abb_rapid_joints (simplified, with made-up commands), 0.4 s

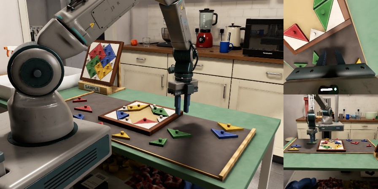R joints 37 47 24 99 -27 40 -59, 558 -184 74, 0 0 -100, 86 -51 0, 30. Torso joints 540. Base. Camera -332 -496 423, 84 46 -29, 48 -88 0
MoveAbsJ [37.5,46.8,23.6,99.2,-27.0,39.8,-58.6], v10, fine, tool0;
g_MoveTo 30.3;
Set_torso [540.3];
Set_base [0.0,0.0,0.0];

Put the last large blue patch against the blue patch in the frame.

MoveAbsJ [46.4,51.3,21.6,89.8,-24.7,44.1,-60.8], v300, fine, tool0;
